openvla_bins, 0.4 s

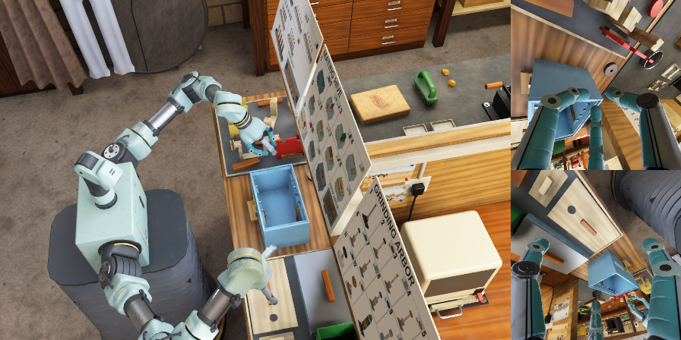R 10 289 1406, 14 27 95, -50 -81 30, 142, tips 0 -82 147, 71 41 147, -71 41 147. L 50 -69 1744, 56 56 61, 37 -83 42, 27, tips 0 26 146, 17 -10 146, -17 -10 146. Base. Camera 1527, -7 -60 -80

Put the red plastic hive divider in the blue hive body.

128 128 128 128 128 128 255 128 128 128 128 128 128 128 128 128 143 113 148 115 83 98 44 128 127 129 133 125 131 123 125 131 128 128 128
